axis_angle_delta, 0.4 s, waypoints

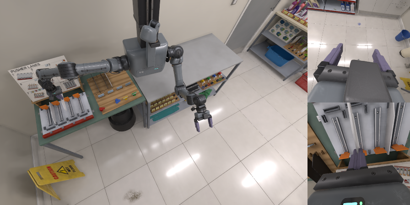R 12 -776 1039, 0 1 -100, 15 -99 -1, 3. L 674 219 1147, 78 0 -62, 0 -100 0, 94. Base. Camera 851 -274 2075, -46 20 -87, 34 94 4

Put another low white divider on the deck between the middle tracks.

right position: 1.7 -4.7 -6.5; rotation: -0.52 -0.60 -0.61 0.6; gripper: 0.0
left position: 0.0 0.0 0.0
base: 0.0 0.0 0.0
